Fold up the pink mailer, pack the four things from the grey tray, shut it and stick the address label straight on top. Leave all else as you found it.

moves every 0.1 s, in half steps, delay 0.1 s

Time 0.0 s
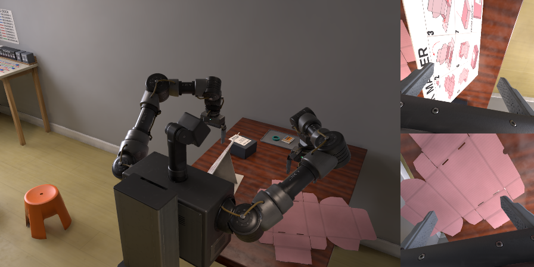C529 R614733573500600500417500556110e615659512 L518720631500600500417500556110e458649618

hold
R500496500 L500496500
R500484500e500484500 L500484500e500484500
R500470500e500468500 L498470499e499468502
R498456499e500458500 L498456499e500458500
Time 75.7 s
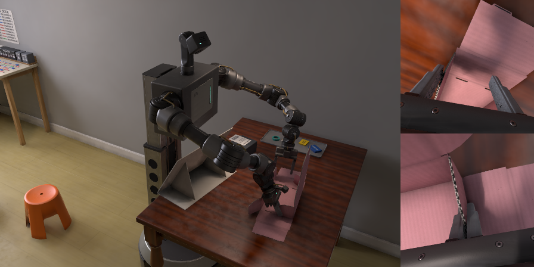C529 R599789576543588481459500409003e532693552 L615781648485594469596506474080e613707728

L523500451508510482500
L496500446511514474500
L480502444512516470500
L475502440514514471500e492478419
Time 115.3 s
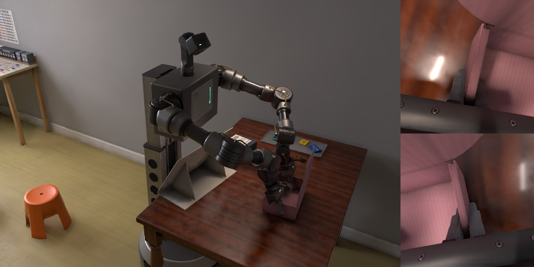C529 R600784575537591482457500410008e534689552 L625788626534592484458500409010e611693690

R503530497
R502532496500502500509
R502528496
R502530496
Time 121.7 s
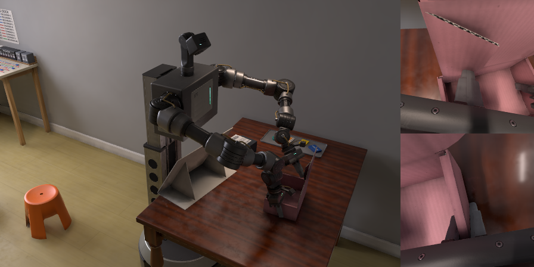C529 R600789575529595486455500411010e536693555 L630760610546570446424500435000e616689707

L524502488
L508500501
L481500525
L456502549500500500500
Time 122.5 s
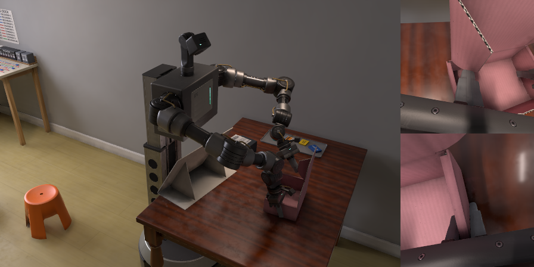C529 R600789575529595485455500411010e536693556 L624760622543570443420501440000e618689716

L496494561498530499500e497488601
L498494558498530499500
L499496534
L500498511499506502500
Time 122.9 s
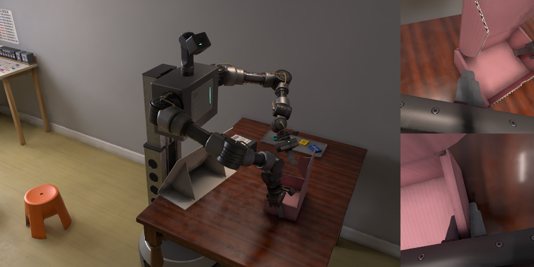C529 R600789575529595485455500410010e536692556 L623758635531569435409501458000e618686736

hold
hold
L503502499500500500500
hold
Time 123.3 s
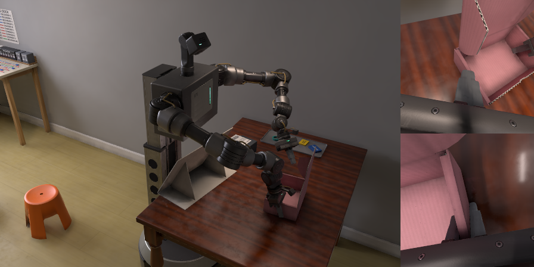C529 R600789575529595486456500410010e536692556 L623758635530569434409500459000e617686739

L499506497504492502536
L491510496508480508500
L483512495511470511500
L481512494512466512500
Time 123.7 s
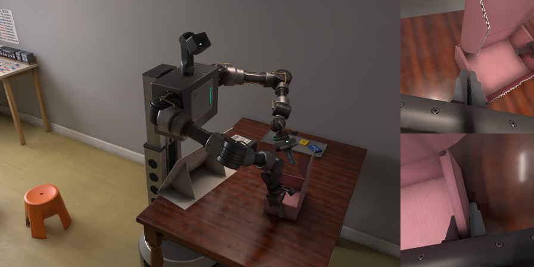C529 R600789575529595486456500410010e536692556 L621759635534572440413499450010e618685735

L483512495512466512500
L483512495512466512500
L482512497512466512500
L484512498513466510500
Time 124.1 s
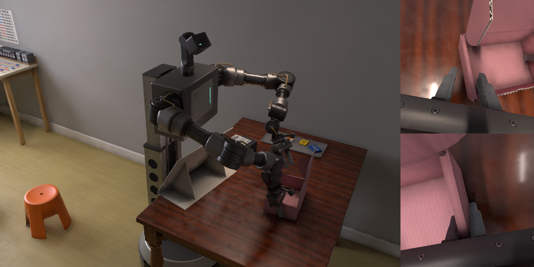C529 R600789575529595486456500410010e536692556 L617761634540580455429497430036e619682719

L484512496513466510500e485482405
L484514496512464512500e484476409
L489522495511468511500e480480423
L494532493510476508500e484492439
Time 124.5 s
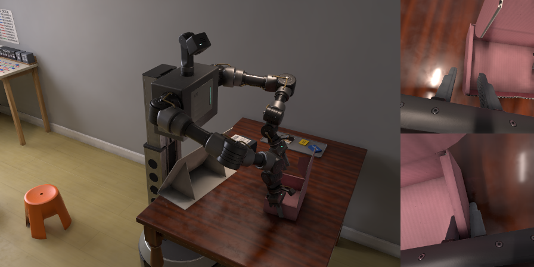C529 R600789575529595486456500410010e536692556 L613764634543586473449498414036e616678700

L502546494507486505500
L511560494
L516568492
L516568492e495558507
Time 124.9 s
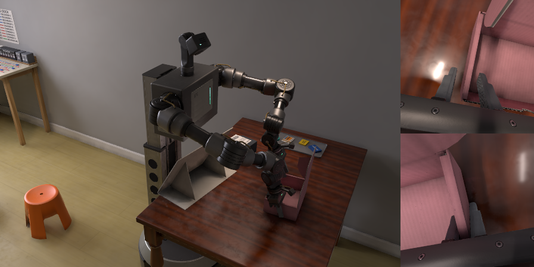C529 R600789575529595486456500410010e536692556 L614775632543588480457500410036e613682692

L511554494
L508526497
hold
hold
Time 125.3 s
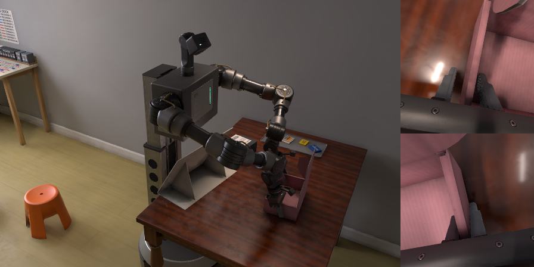C529 R600789575529595486456500410010e536692555 L616783631543588480457500410036e612691692

L500502500500500500473
hold
hold
hold
hold
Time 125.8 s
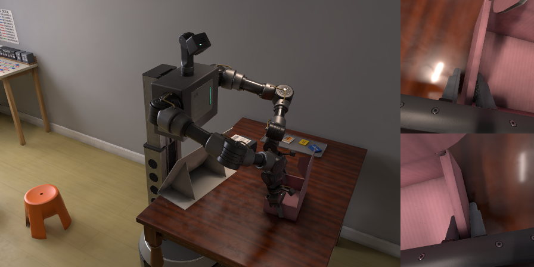C529 R600789575529595486456500410010e536692556 L616783631543588480457500410016e612691693

hold
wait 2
R501508498498500495526
R499500497
R493480501
